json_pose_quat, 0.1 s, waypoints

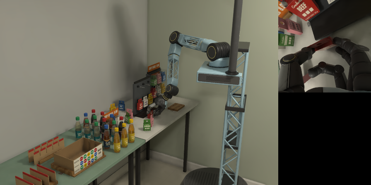R 580 -39 849, 60 4 -80, -53 -73 -44, 58, tips 0 -38 175, 30 32 179, 0 44 178, -30 -25 119. Base. Camera -190 2467 1901, 32 -90 -31, -94 -33 0
{"arm": {"position": [0.580, -0.039, 0.849], "rotation": [0.137, -0.883, 0.343, -0.288], "gripper": 0.058, "thumb": [0.000, -0.038, 0.175], "index": [0.030, 0.032, 0.179], "middle": [0.000, 0.044, 0.178], "ring": [-0.030, -0.025, 0.119]}, "base": [0.000, 0.000, 0.000]}

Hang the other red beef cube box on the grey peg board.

{"arm": {"position": [0.580, -0.039, 0.850], "gripper": 0.044, "thumb": [0.000, -0.030, 0.173], "index": [0.030, 0.020, 0.175], "ring": [-0.030, -0.026, 0.119]}, "base": [0.001, 0.000, 0.000]}
